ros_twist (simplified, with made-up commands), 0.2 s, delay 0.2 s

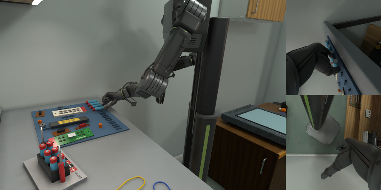R 87 -250 864, -5 -60 -80, 10 79 -60, 81, tips 13 -10 103, 18 89 104, 3 90 105, -11 90 102, -24 88 86. L 452 2 879, 71 40 -58, -49 87 0, 16, tips 12 -19 104, 13 -59 105, 6 -37 63, -8 -34 56, -18 -33 50. Base. Camera 298 1018 1285, -6 -95 -31, -100 5 3

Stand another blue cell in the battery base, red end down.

right_twist: {linear: {x: 0.000, y: 0.000, z: 0.000}, angular: {x: 0.00, y: 0.00, z: 0.00}}
right_gripper: {position: 0.081}
right_thumb: {thumb_x: 0.000, thumb_y: 0.000, thumb_z: 0.000}
right_index: {index_x: 0.000, index_y: 0.000, index_z: 0.000}
right_middle: {middle_x: 0.000, middle_y: 0.000, middle_z: 0.000}
right_ring: {ring_x: 0.000, ring_y: 0.000, ring_z: 0.000}
right_little: {little_x: 0.000, little_y: 0.000, little_z: 0.000}
left_twist: {linear: {x: 0.000, y: 0.000, z: 0.000}, angular: {x: 0.00, y: 0.00, z: 0.00}}
left_gripper: {position: 0.008}
left_thumb: {thumb_x: 0.000, thumb_y: -0.016, thumb_z: -0.003}
left_index: {index_x: 0.000, index_y: 0.011, index_z: 0.000}
left_middle: {middle_x: 0.000, middle_y: 0.000, middle_z: 0.000}
left_ring: {ring_x: 0.000, ring_y: 0.000, ring_z: 0.000}
left_little: {little_x: 0.000, little_y: 0.000, little_z: 0.000}
cmd_vel: {linear: {x: 0.000, y: 0.000}, angular: {z: 0.00}}
